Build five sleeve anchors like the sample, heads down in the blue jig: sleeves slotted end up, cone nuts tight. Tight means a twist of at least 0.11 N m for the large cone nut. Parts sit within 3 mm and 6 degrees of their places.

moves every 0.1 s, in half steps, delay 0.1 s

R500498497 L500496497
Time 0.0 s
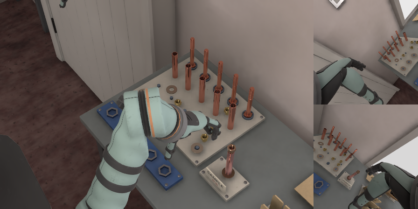C551 R515692383500600500586500551081t513490603i518589604m503590605e462704337 L457675477500600500414500449081t513510603i518411604m503410605e379675476

R500490497e516494485 L500490497e477458518
R500474497e541478461 L499474494e447388538
R498460496e561458440 L498458496e441346537
R498452496e568442433 L498452496e454346523
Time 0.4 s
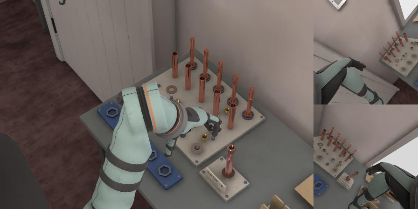C551 R515689384500600499586500551081t513490603i518589604m503590605e466701334 L457672477500600500414500449081t513510603i518411604m503410605e373663480

R499454494e572432428 L498454496e469366512
R501466496e556438440 L500462497e479392505
R500482497e526464467 L500478500e486422502
L500494500e492458501
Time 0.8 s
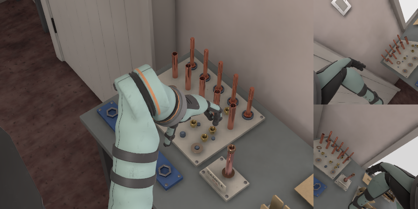C551 R515680383500600499586500551081t513490603i518589604m503590605e479688320 L457663476500600500414500449081t513510603i518411604m503410605e366633483

hold
R500498500
hold
hold
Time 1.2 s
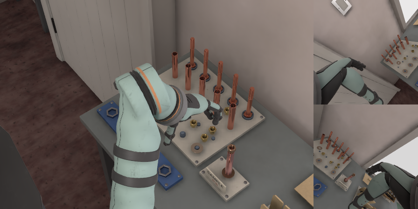C551 R515680384500600499586500551081t513490603i518589604m503590605e480686319 L457663477500600500414500449081t513510603i518411604m503410605e365628483

B502497501
B507488504
B513476509
B520465513
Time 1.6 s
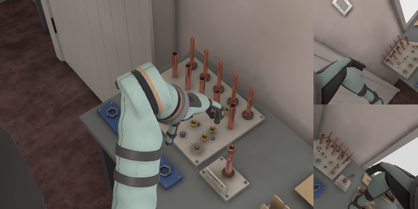C551 R516680383501600499586500552081t513490603i518589604m503590605e483686318 L458663476500600499415500448081t513510603i518411604m503410605e367628482

B525456515
B528450517
B530449518
R497496500 B528452517
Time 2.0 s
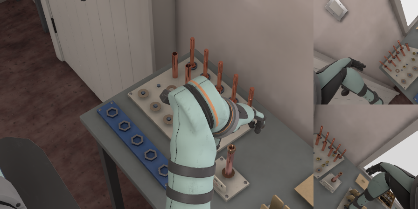C551 R537681376500600500583500556081t513490603i518589604m503590605e503686311 L474663466500600500417500444081t513510603i518411604m503410605e380628470

B525457515
B520466512
B513477508
B506489504
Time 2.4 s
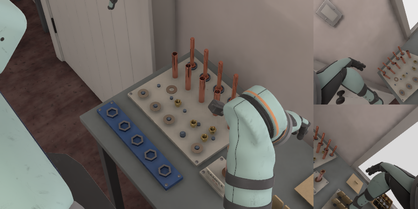C551 R554681372500600500580500559081t513490603i518589604m503590605e523686306 L487663459499600500420499441081t513510603i518411604m503410605e393628458

hold
hold
hold
hold
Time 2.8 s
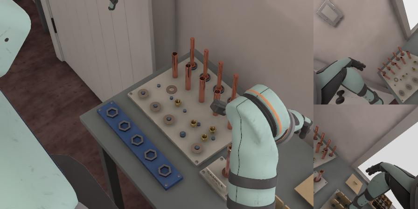C551 R553680373500600500580500560081t513490603i518589604m503590605e526687305 L486663460500600500420500440081t513510603i518411604m503410605e395628457

hold
hold
hold
hold
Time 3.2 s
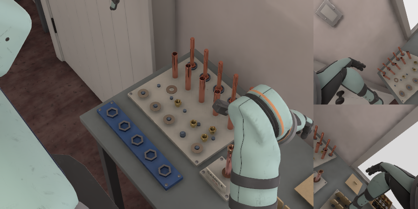C551 R555680372500600500580500560081t513490603i518589604m503590605e526686305 L488663459500600500420500440081t513510603i518411604m503410605e395628457

hold
E501500
E514503
E538508
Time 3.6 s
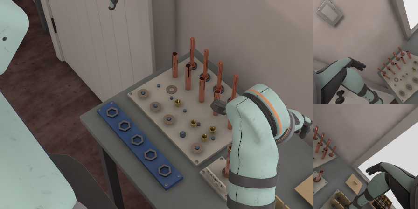C551 R554680373500600500580500560081t513490603i518589604m503590605e526686305 L487663460500600500420500440081t513510603i518411604m503410605e395628457

E563513
E571515
E557512
hold
